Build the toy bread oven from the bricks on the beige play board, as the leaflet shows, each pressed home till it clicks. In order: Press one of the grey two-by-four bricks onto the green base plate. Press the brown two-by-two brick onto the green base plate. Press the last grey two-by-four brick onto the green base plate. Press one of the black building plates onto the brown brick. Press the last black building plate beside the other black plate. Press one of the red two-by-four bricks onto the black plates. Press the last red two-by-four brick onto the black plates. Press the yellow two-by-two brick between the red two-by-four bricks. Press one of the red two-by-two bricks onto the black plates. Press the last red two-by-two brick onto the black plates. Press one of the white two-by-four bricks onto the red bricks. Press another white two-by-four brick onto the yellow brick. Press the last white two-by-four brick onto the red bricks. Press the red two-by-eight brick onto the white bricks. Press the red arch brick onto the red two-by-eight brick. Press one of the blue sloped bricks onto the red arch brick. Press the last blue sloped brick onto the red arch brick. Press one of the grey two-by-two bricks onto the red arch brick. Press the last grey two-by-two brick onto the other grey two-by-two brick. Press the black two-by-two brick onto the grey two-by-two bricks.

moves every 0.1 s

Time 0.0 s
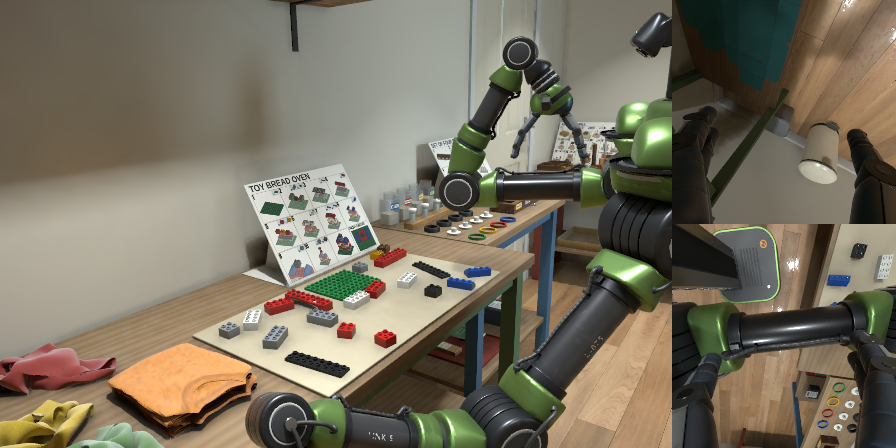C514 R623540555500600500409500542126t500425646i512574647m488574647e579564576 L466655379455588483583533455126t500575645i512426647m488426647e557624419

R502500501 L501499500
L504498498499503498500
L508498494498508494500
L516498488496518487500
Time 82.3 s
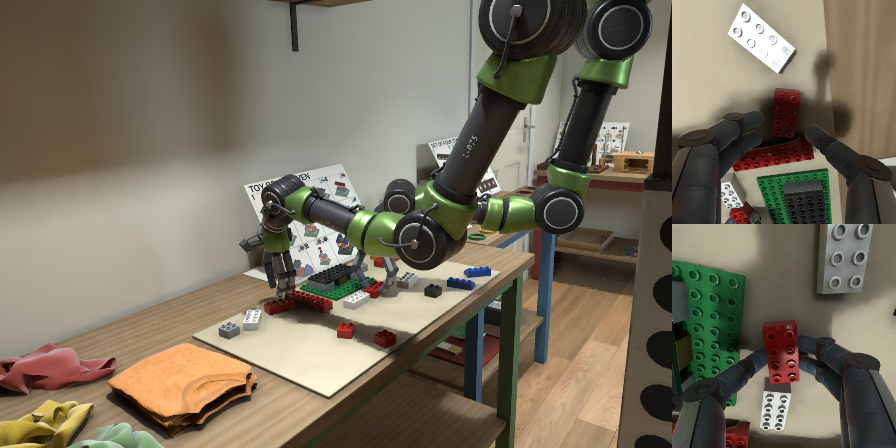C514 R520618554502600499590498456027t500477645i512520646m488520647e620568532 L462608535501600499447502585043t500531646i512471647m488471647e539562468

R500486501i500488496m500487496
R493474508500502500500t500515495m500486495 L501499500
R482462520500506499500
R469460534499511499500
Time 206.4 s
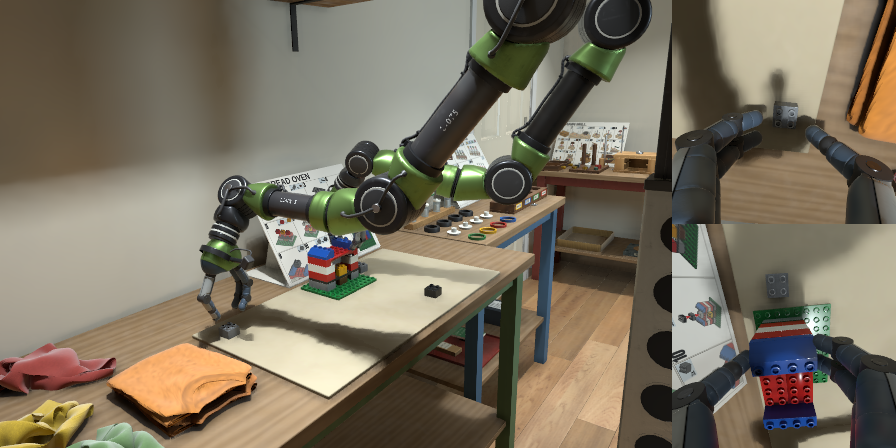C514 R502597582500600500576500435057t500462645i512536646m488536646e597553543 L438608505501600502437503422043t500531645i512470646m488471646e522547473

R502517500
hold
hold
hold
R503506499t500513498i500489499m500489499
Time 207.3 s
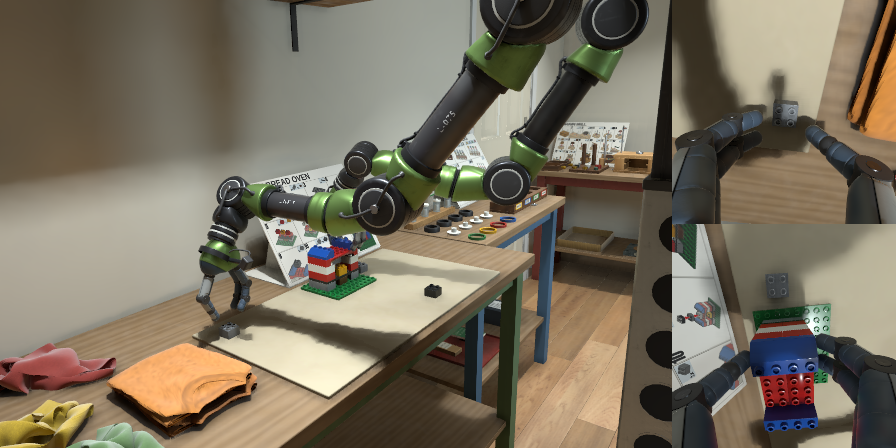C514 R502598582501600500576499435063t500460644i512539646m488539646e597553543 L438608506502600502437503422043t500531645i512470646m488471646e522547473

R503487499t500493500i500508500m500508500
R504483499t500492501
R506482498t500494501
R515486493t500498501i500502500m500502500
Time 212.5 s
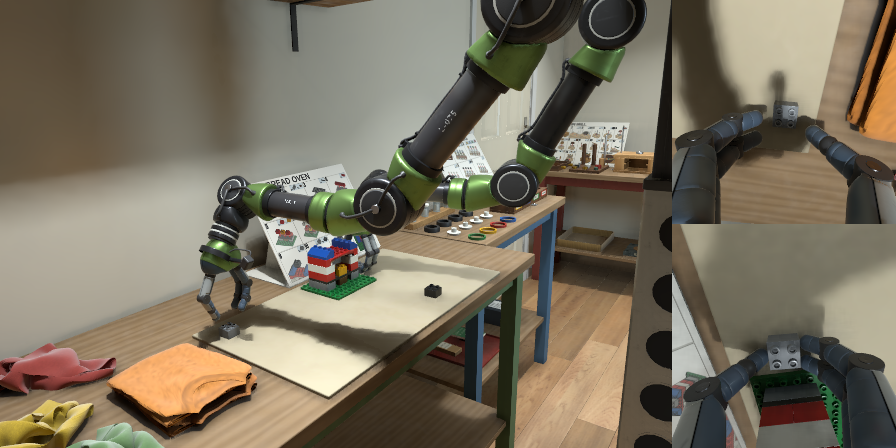C514 R512618595501600499574498432030t500476646i512524647m488523647e603556547 L438608506502600502437503422043t500531645i512470646m488471646e522547473

Rt500501500i500495500m500498500
Rt500504498i500497499m500496498
Rt500510496i500493498m500491497
Rt500517494i500489496m500487496
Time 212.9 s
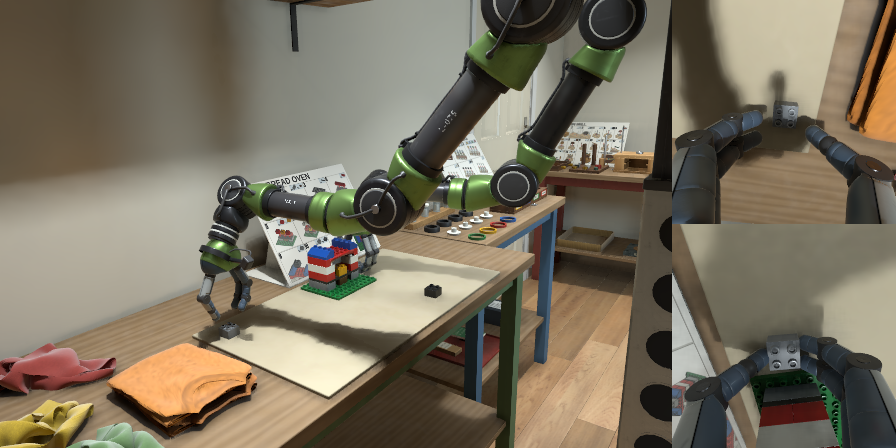C514 R512618595501600499574498432027t500478645i512522647m488522647e603556547 L438608506502600502437503422043t500531645i512470646m488471646e522547473

Rt500518494i500488496m500486496
R501494500t500517494
R501484499t500516494m500486495
R500467498i500487496
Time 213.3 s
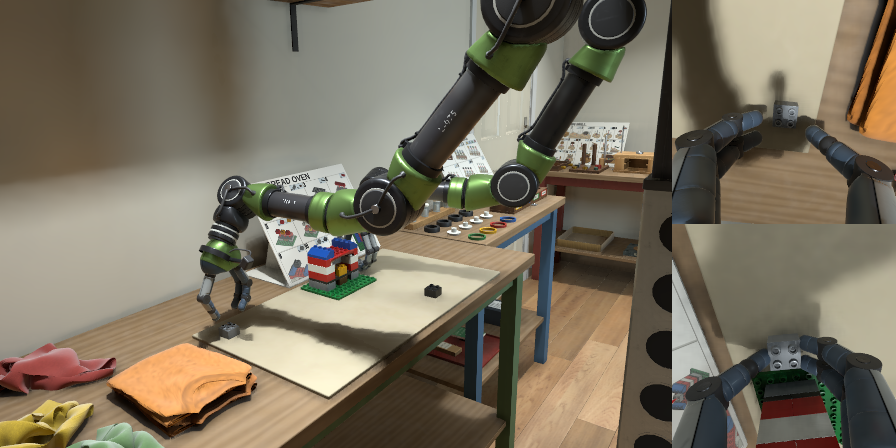C514 R512615595501600499574498432026t500479645i512522647m488522647e603556547 L438608506502600502437503422043t500531645i512470646m488471646e522547473

R497446495
R492431489500499499500
R487424481
R480429471499498498500
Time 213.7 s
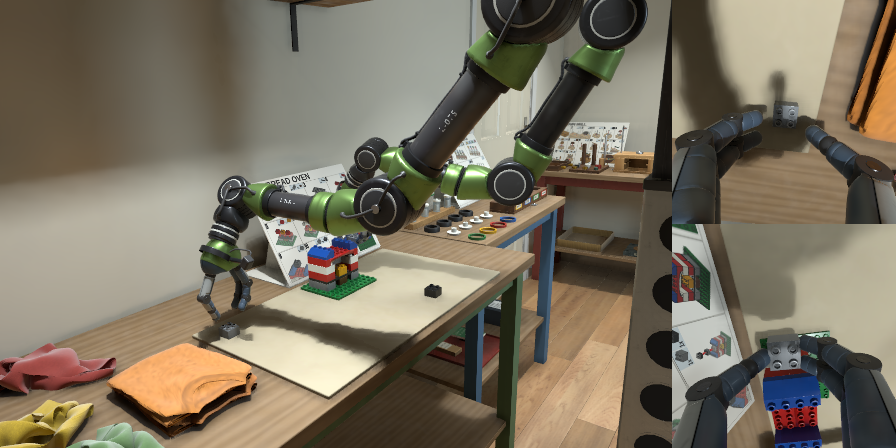C514 R509594591502600499574498433026t500479645i512522647m488522647e601555546 L438608506502600502437503422043t500531645i512470646m488471646e522547473

R471439459498498498500
R466465453498498498500
R466500453498498498500
R474526462
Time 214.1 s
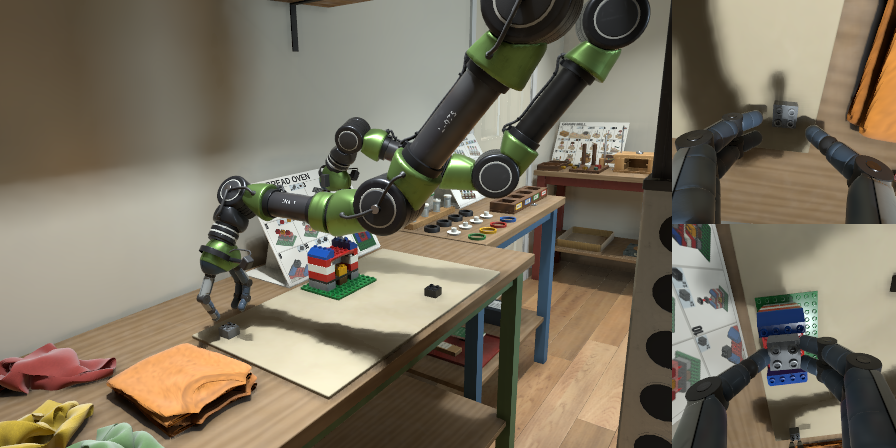C514 R499583579504600497575495435026t500479645i512522647m488522647e590549544 L438608506502600502437503422043t500531645i512470646m488471646e522547473

R485534477
R494527490
R499515497
hold
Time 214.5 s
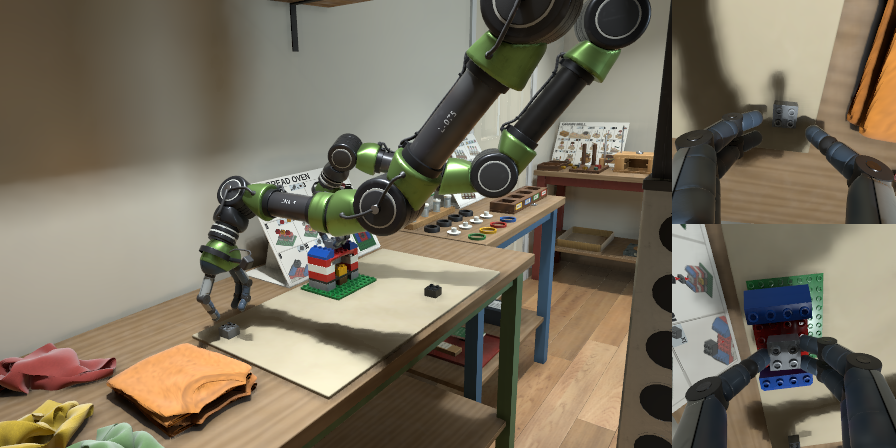C514 R494593573505600496576494435026t500479645i512522647m488522647e589548542 L438608506502600502437503422043t500531645i512470646m488471646e522547473

hold
R502500500
hold
R502500500
R501501500502499500500
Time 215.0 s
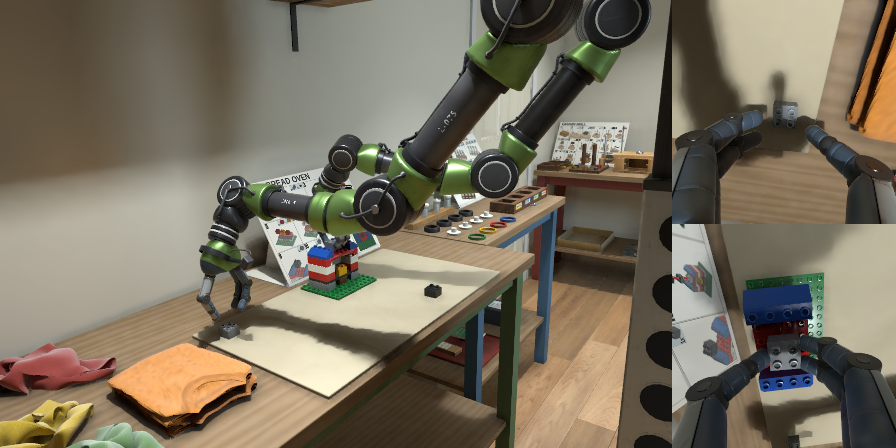C514 R494594573504600496576494435026t500479645i512522647m488522647e589549542 L438608506502600502437503422043t500531645i512470646m488471646e522547473

R501502500503498500500
R501503499
R501502500
R501501500
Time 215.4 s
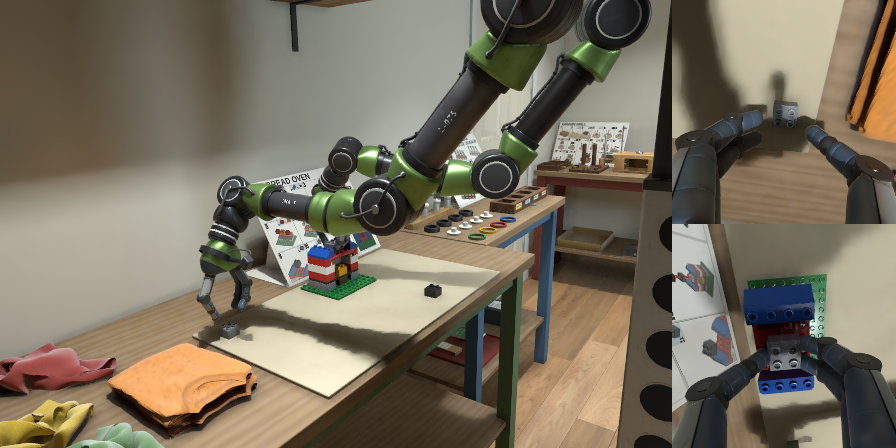C514 R494595573505600499577496436026t500479645i512522647m488522647e589549541 L438608506502600502437503422043t500531645i512470646m488471646e522547473

R501501500
R501501500
R501502500
R502502500
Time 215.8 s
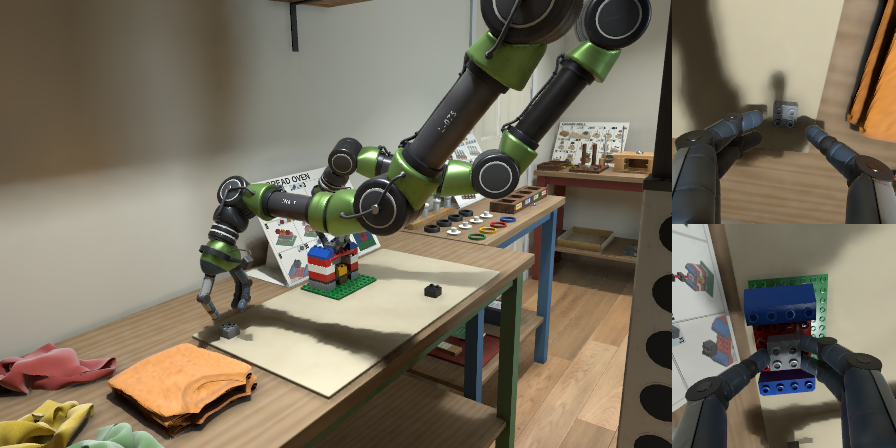C514 R494595573505600499577496436026t500479645i512522647m488522647e589549541 L438608506502600502437503422043t500531645i512470646m488471646e522547473

R502502500
R502502500
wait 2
Rt500508498i500493498m500493498
R502501500t500499500i500499500m500499500
R502500500t500498500i500501500m500501500
R502499500t500497500i500503500m500503500
R502492500t500497500i500504500m500504500
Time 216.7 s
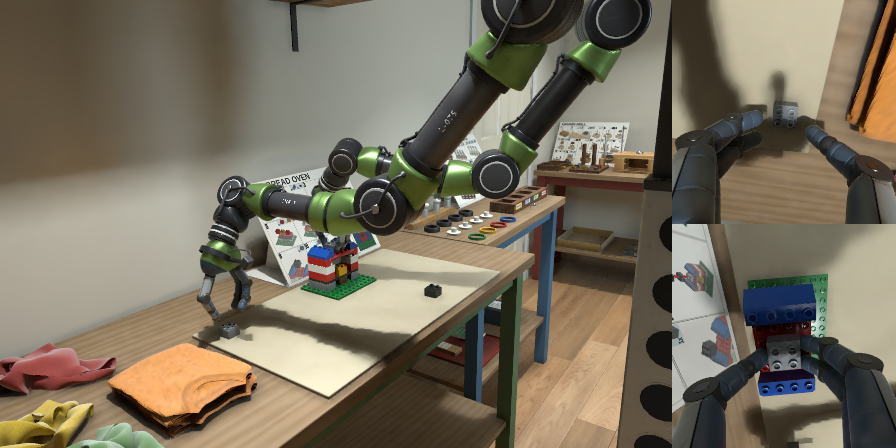C514 R494595573504600499577496436030t500477645i512523647m488523647e589549541 L438608506502600502437503422043t500531645i512470646m488471646e522547473

R501484500t500493500i500507500m500507500
R498480503500500501500t500493500
R494482506500500502500
R489489511501501503500
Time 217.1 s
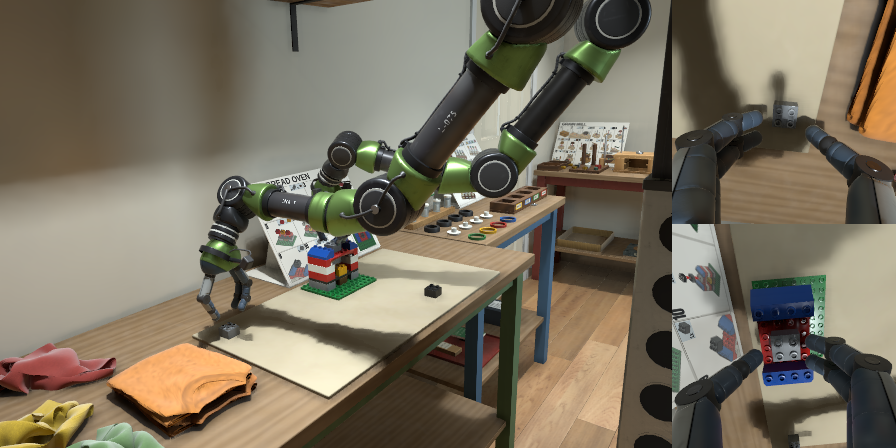C514 R493590574504600499577497436044t500469645i512530647m488530647e588548542 L438608506502600502437503422043t500531645i512470646m488471646e522547473

R485496514501501504500
R487504512
R493509507
R498513503
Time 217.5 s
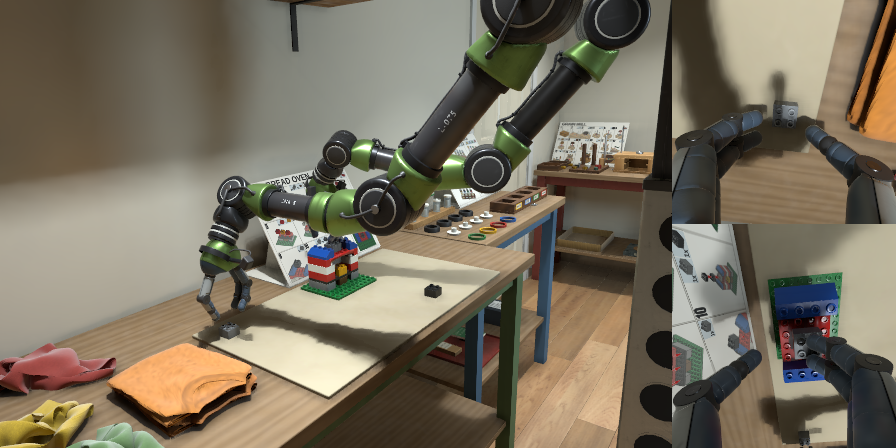C514 R489591578501600500577499436045t500468645i512531647m488530647e585546544 L438608506502600502437503422043t500531645i512470646m488471646e522547473

R501514500
R502516500
R502517500
R503516500
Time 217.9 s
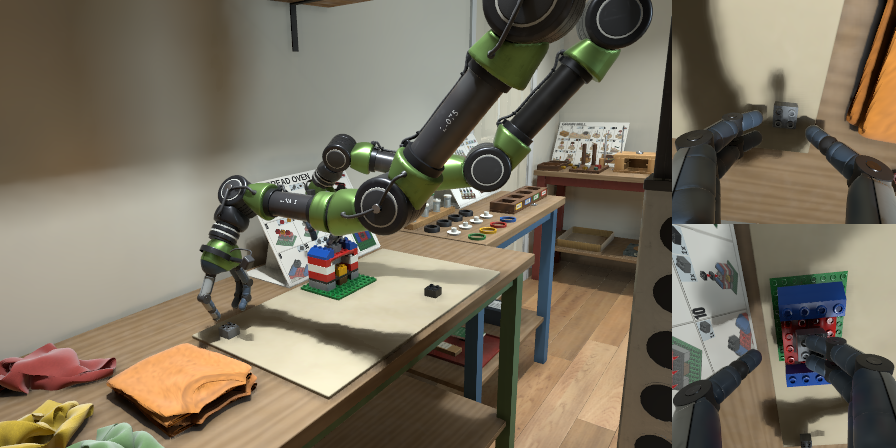C514 R489593578500600500577500436044t500468645i512530646m488529646e585545544 L438608505501600502437503422043t500531645i512470646m488471646e522547473

R503516499m500502501
hold
Ri500502502
Rm500502502
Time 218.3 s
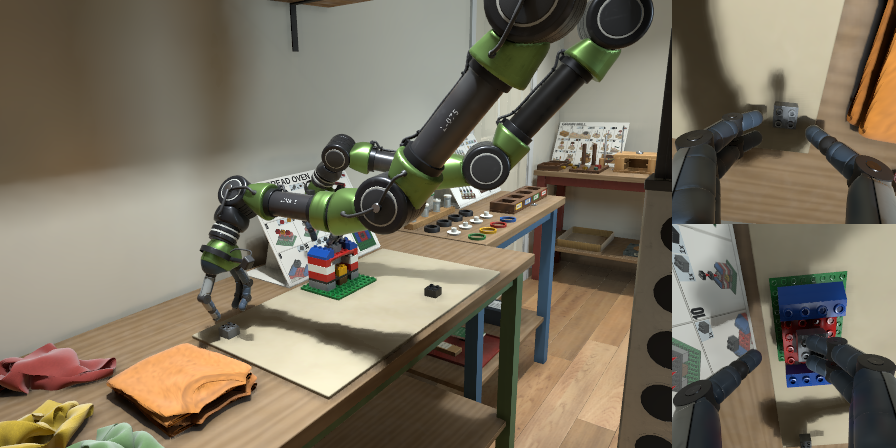C514 R488593578501600499577498436044t500468645i512530645m488530645e584545544 L438608505501600502437503422043t500531645i512470646m488471646e522547473

hold
R503509499i500502503 L500506500
R503500499m500502503 L501518500499500500500
R503492499m500503503 L501526501
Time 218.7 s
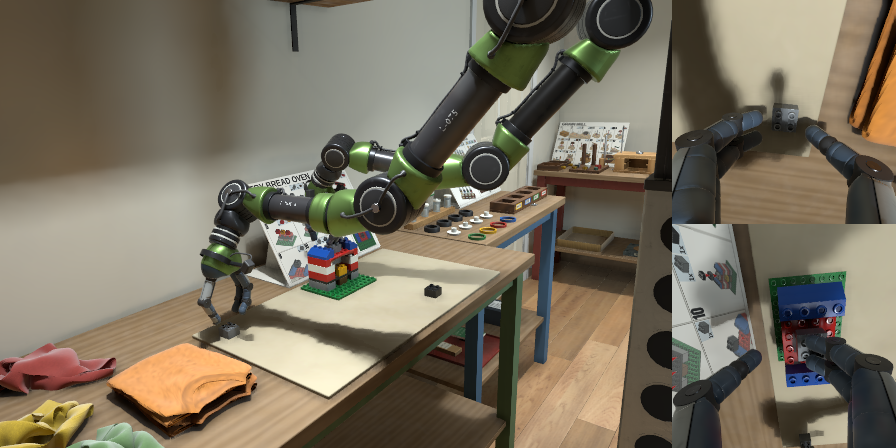C514 R488592578502600499577498436044t500468645i512530647m488530647e584545544 L438612505502600502438502422043t500531645i512470646m488471646e522547473

R503487499i500503502 L501526501
R503485499 L501519500
Ri500500499m500500499
Ri500499499m500499499 L503503499
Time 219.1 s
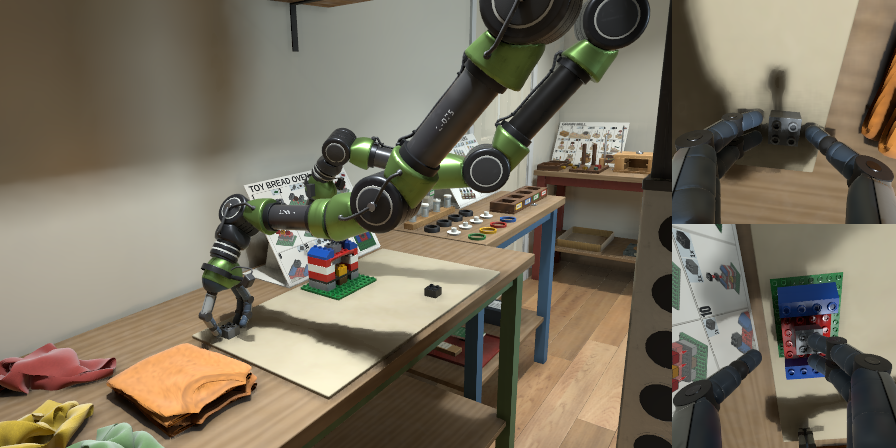C514 R489589578500600500577500436046t500468645i512532648m488532648e585546544 L438618506502600501437502422043t500531645i512470646m488471646e521546474

Rm500498498
Ri500499499m500499499
hold
hold
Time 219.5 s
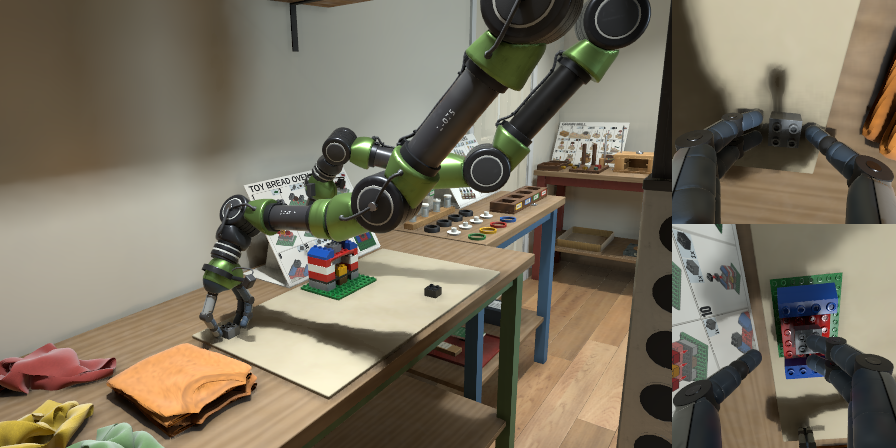C514 R489589578500600500577500436045t500468645i512530647m488530647e585546544 L438618506502600501437502422043t500531645i512470646m488471646e521546474

hold
Lt500495500i500505500m500504500
hold
L501499500i500505500m500504500
Lt500496500i500505500m500504500
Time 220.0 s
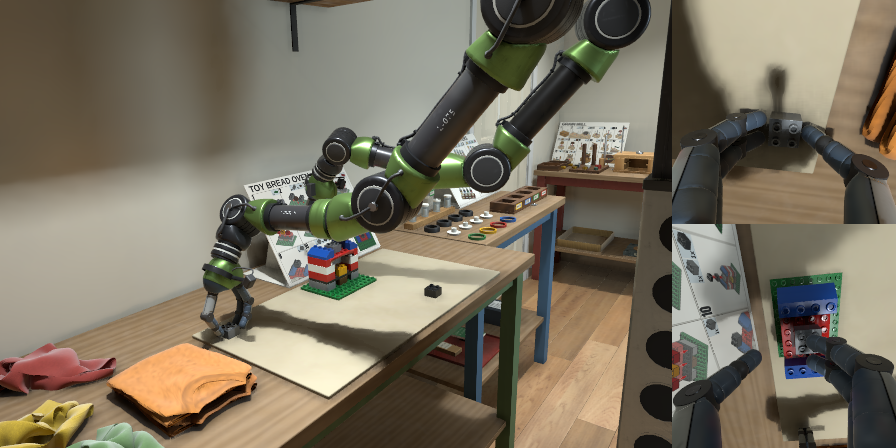C514 R489589578500600500577500436045t500468645i512530646m488530647e585546544 L438618506502600501437502422036t500527645i512474646m488474646e522546474

Lt500496500i500505500m500504500
Lt500496500i500505500m500504500
Lt500501500i500501500m500504500
Lt500499500m500501500
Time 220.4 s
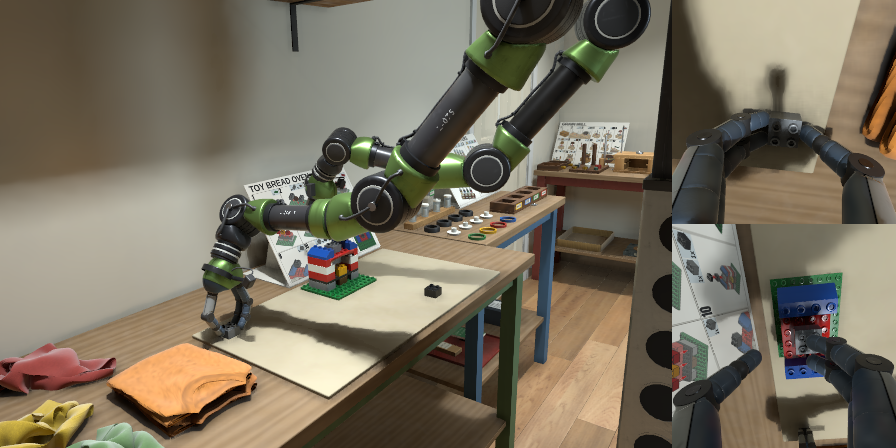C514 R489589578500600500577500436045t500468645i512530646m488530647e585546544 L438618506502600501437502422029t500524646i512478647m488477647e521546474

Lt500493498i500505498m500504499
Lt500486496i500510497m500507498
Lt500483494i500513496m500511496
hold
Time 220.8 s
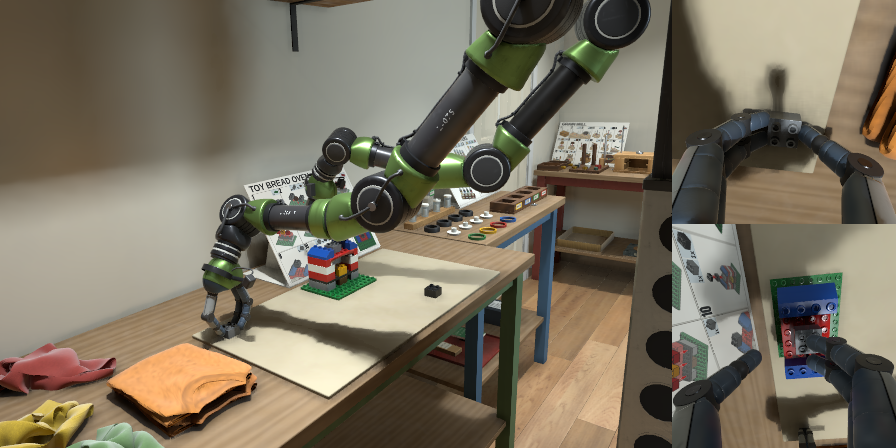C514 R489589578500600500577500436045t500468645i512530646m488530647e585546544 L438618506502600501437502422027t500522645i512478646m488478646e521546474

R506496498 L502494500i500514496m500512496
R514491495 L502484501
R531489488 L507470508500505501500
R550491480 L516454519500512500500
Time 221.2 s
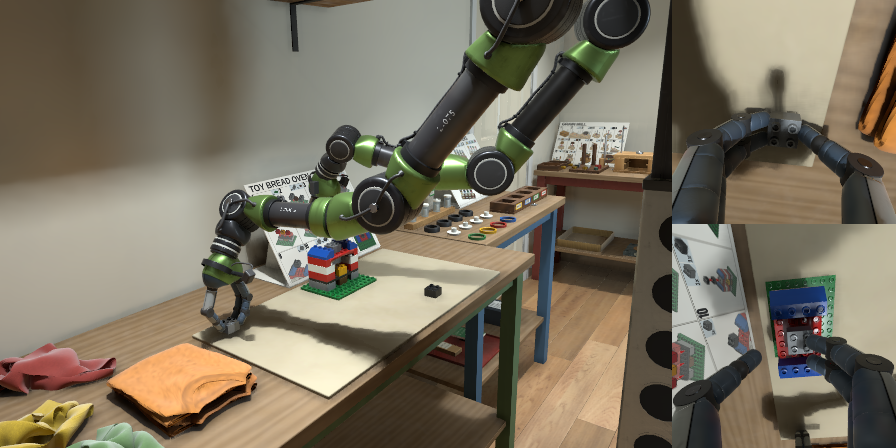C514 R492587576500600500576500436045t500468645i512530646m488530647e588548543 L438614506501600501437502423026t500522645i512479646m488478646e522547474

R567497473 L527447532500521500500
R576503470499499499500 L536447544499529500500
R579509469 L542455552499534499500
R578514469 L545463557499538499500
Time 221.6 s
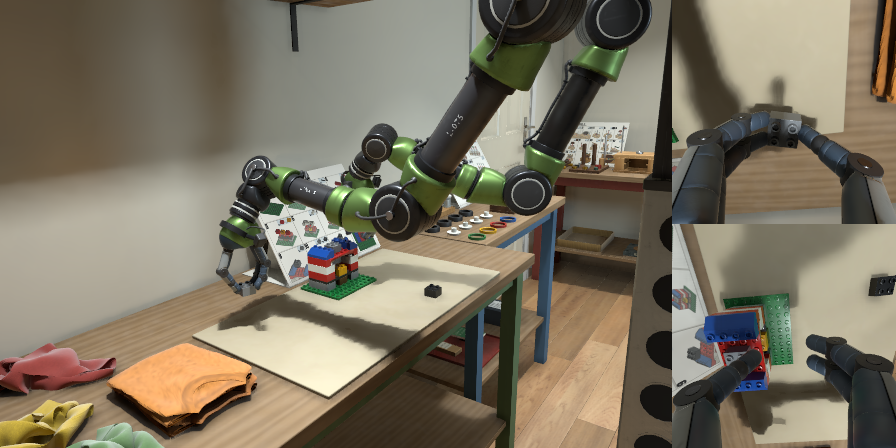C514 R515587566500600500577500436045t500468645i512530646m488530647e608559536 L449597519501600500417501444026t500522645i512479646m488478646e531551475

R577518469 L547470560500539499500
R576522469 L547475561500540499500
R574529470499499499500 L548479561500541499500
R570536471 L549482562500542498500
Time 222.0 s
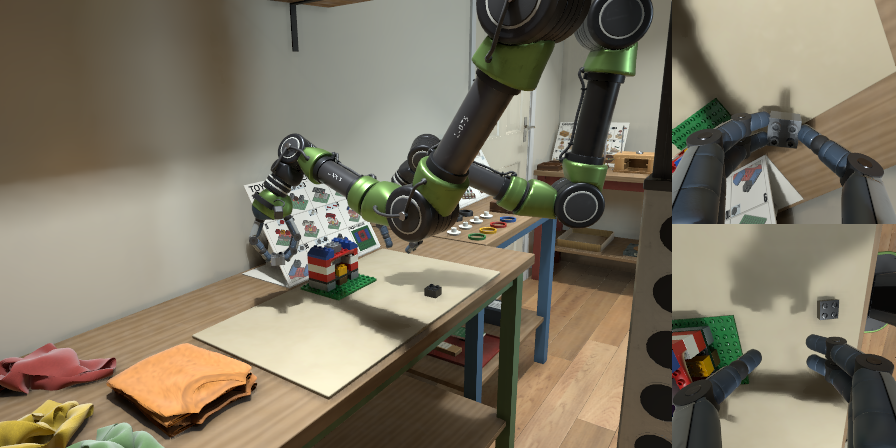C514 R539594555500600500577499436045t500468645i512530646m488530647e634565530 L465589538502600499401502486026t500522645i512479646m488478646e538553479

R558539477 L549486563500542498500
R540538484 L549489563501542498500
R523529491 L548494563501541498500
R510517496500500499500 L548500563501541498500
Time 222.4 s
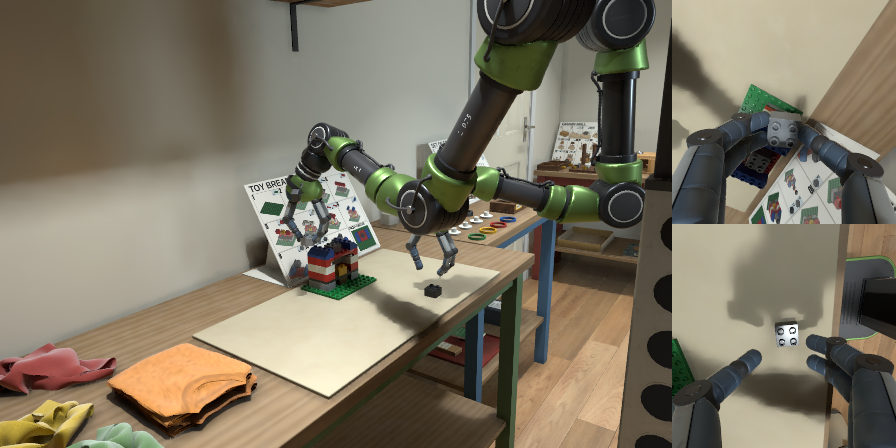C514 R554606548501600499578499437045t500468645i512530646m488530647e652565528 L482585558503600497406504534026t500522645i512479646m488478646e543552485

R504507498 L541506553501535498500
L529512537501525498500
L517513520501514499500
hold
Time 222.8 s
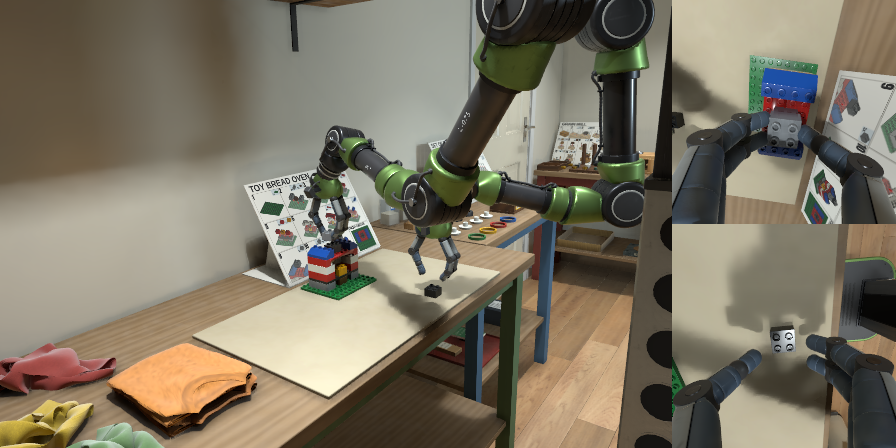C514 R555608548501600499578498437045t500468645i512530646m488530647e653565528 L493587572504600495422506562026t500522645i512479646m488478646e546550490

hold
L501501499
L501500499501500499500
hold
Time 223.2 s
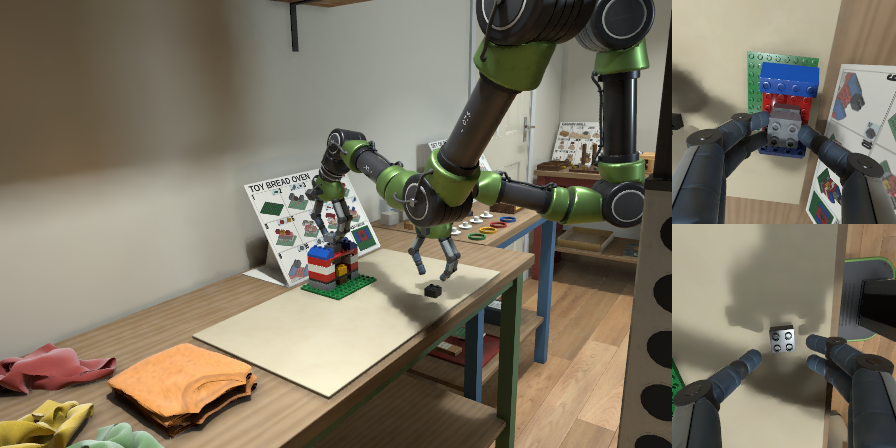C514 R555608547501600499578498437045t500468645i512530646m488530647e653565528 L494589573504600496424505564026t500522645i512479646m488478646e546550490

hold
hold
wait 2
R500500499 L500500498
R499500498
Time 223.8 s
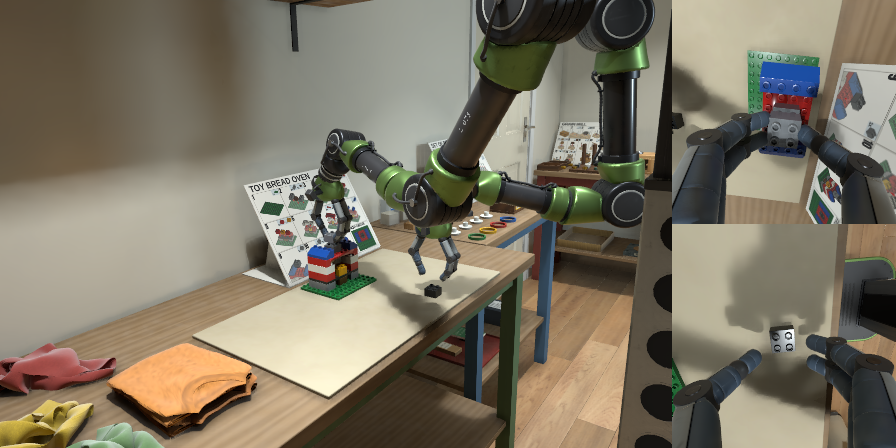C514 R555608547501600499578498437045t500468645i512530646m488530647e653565528 L495589573504600496424506564026t500522645i512479646m488478646e546550489

hold
L500499499
L500499499
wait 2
Rt500502500i500498500m500498500 L501500499500500501500
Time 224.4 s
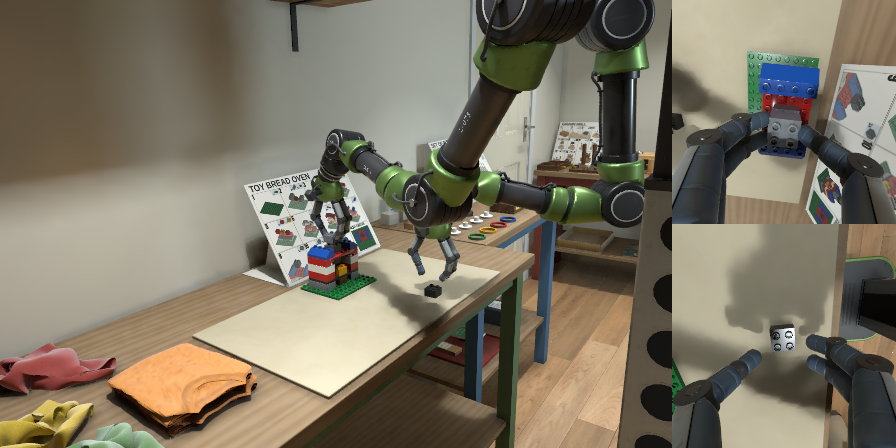C514 R555608547501600499578498437045t500468645i512530646m488530647e653565528 L494589573504600496424506564026t500522645i512479646m488478646e546550489

Rt500505499i500496499m500496499 L501501499499500502500
Rt500502500i500499500m500498500 L501502500
Rt500499500m500501500
Rt500498501 L501502500
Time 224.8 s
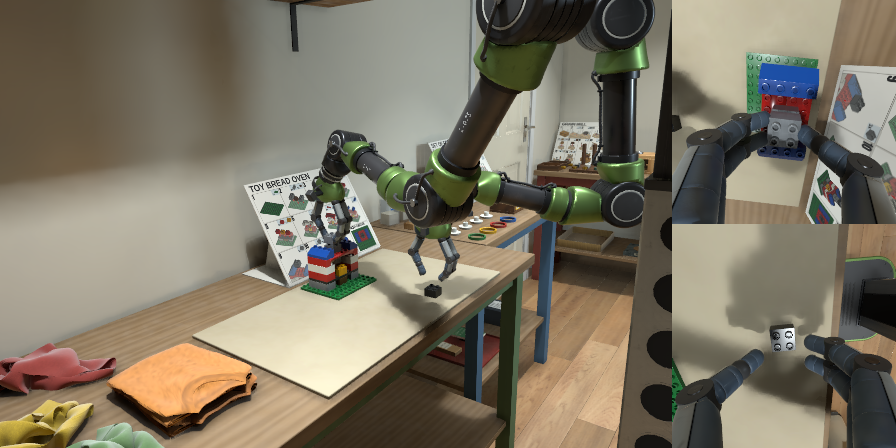C514 R555608547501600499578498437040t500471645i512528646m488528646e653565528 L494590573503600496424505564026t500522645i512479646m488478646e546550489

Rm500501500 L501502499
L501503499
hold
hold
L500501499
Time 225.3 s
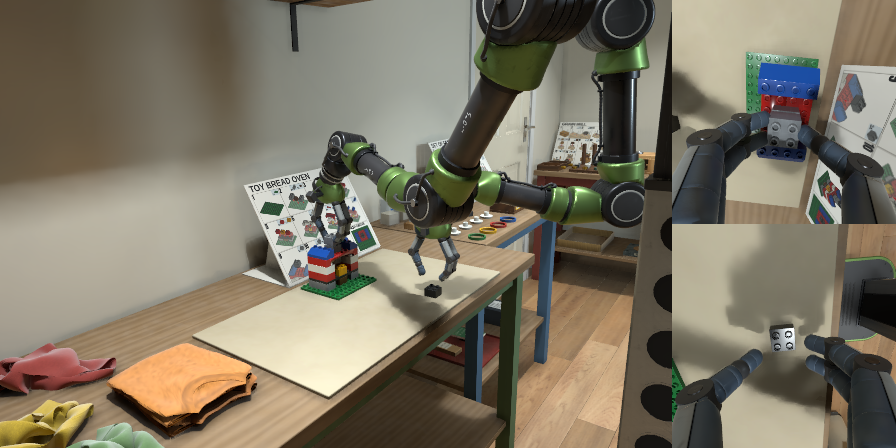C514 R555608547501600499578498437043t500469646i512529646m488529646e653565528 L494590573503600496424505564026t500521645i512478646m488478646e546550489

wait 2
Lt500493498i500507498m500507498
L501500499t500501500i500501500m500501500
Lt500502500i500499500m500499500
L501498499t500503500i500497500m500497500
L500492499t500503500i500496500m500496500
L500485499t500507500i500493500m500493500
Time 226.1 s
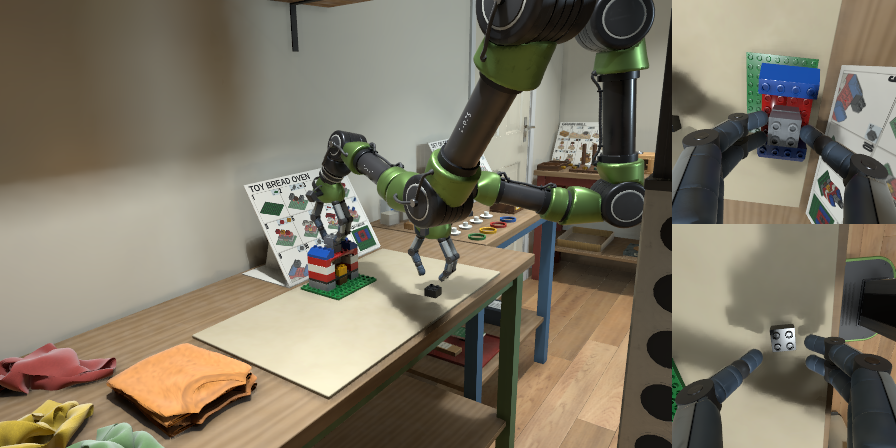C514 R555608547501600499578498437043t500469646i512529646m488529646e653565528 L494590573503600495424505564032t500525645i512475647m488475646e546550489

L497481502501500501500
L494483505502500502500
L487489510503500502500t500502501
L483497513504500502500
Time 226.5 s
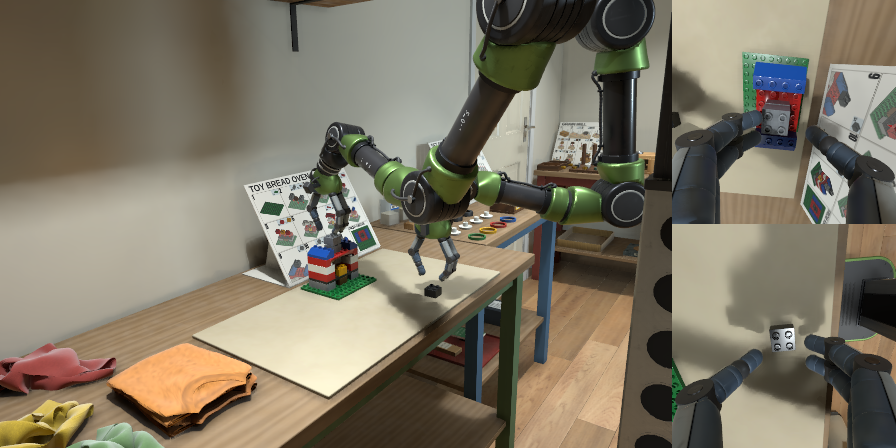C514 R555608547501600499578498437043t500469646i512529646m488529646e653565528 L492585576501600498423502564044t500531645i512470647m488470646e545549491

L485504510503500502500
L492509505
L498512501
R501499499 L501514499
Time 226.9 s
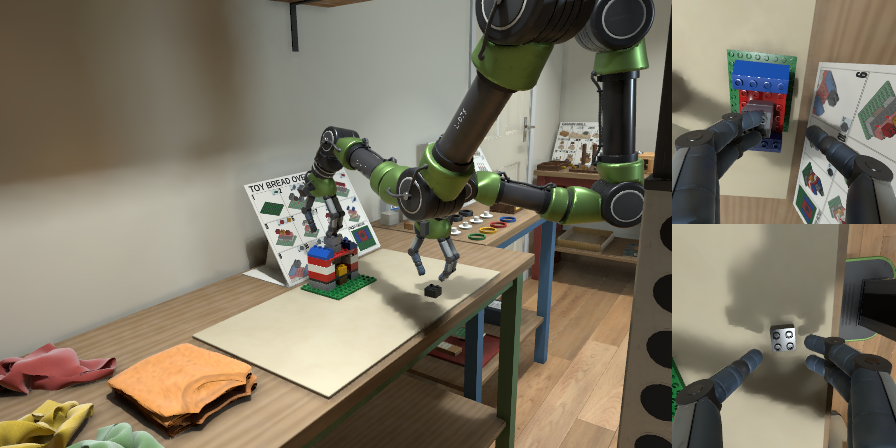C514 R555608547501600499578498437043t500469646i512529646m488529646e653565528 L489587578500600500423500564044t500531646i512470646m488470646e543548492

L501516499
L501518499
L501516499i500498501
Lm500499502
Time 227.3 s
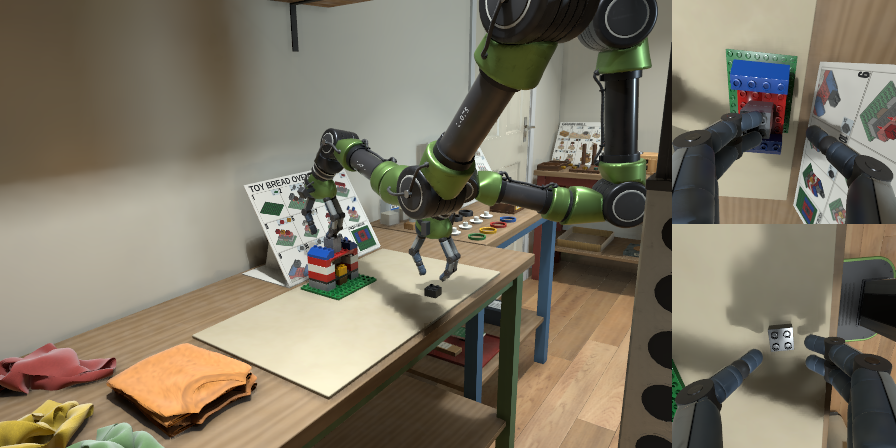C514 R555608547501600499578498437043t500469646i512529646m488529646e652565528 L488588578500600500424500565044t500531646i512470645m488470645e543547493

hold
Li500498502m500499503
hold
Lm500499503
R500506501 L502510498i500498503
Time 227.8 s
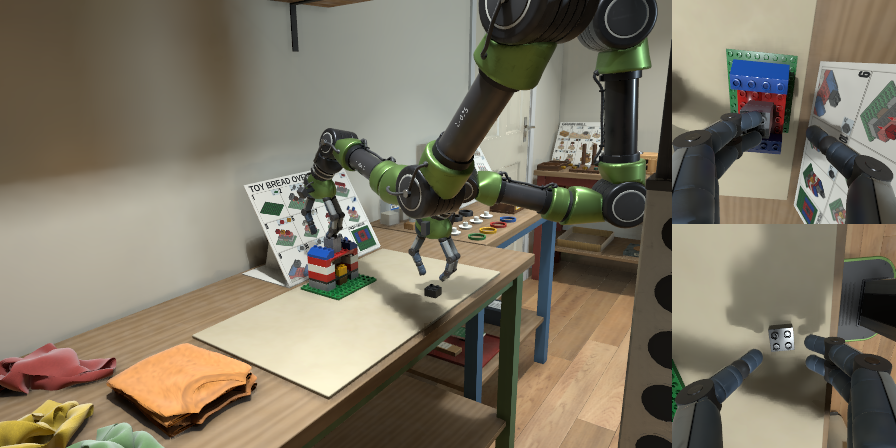C514 R555608547501600499578498437043t500469646i512529646m488529646e652565528 L488588578501600499424501565044t500531646i512470646m488470646e543547493

R499518501 L502500498m500498503
R499526501 L502493498
R500527500 L502487498i500497502
R501520499 L502486498
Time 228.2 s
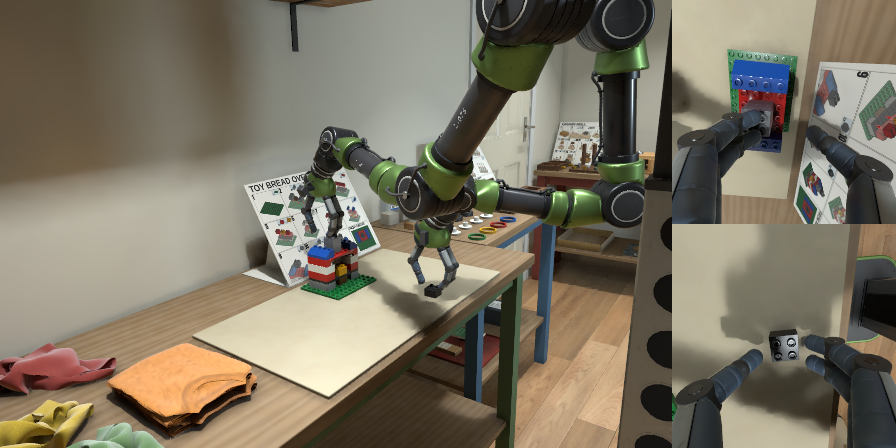C514 R554615548502600499578498437043t500469646i512529646m488529646e653565528 L488587578501600499424501564046t500531646i512468648m488468648e543547493

R502511498 Li500500499m500500499
L502494498i500502498m500501498
hold
Lm500501499
